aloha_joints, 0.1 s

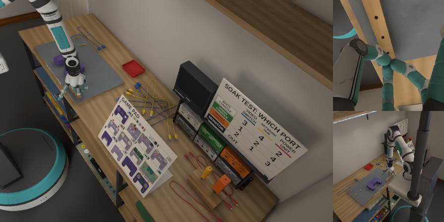R joints 24 48 120 -1 11 48, 436 -167 861, 0 0 -100, 32 -95 0, 4, tips 0 -9 132, 106 -34 135, 7 8 133, -7 7 133, -104 -34 137. Torso joints 829. Base. Camera 40 -1109 1983, 51 37 -78, 73 -66 17
[0.417, 0.844, 2.095, -0.009, 0.200, 0.837, 0.02, 0.000, -0.009, 0.132, 0.106, -0.034, 0.135, 0.007, 0.008, 0.133, -0.007, 0.007, 0.133, -0.104, -0.034, 0.137, 0.829, 0.000, 0.000, 0.000]

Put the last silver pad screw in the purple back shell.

[0.352, 0.781, 2.110, -0.009, 0.249, 0.901, 0.00, 0.000, -0.007, 0.131, 0.102, -0.033, 0.138, 0.005, 0.006, 0.131, -0.004, 0.005, 0.131, -0.104, -0.035, 0.137, 0.829, 0.000, 0.000, 0.000]
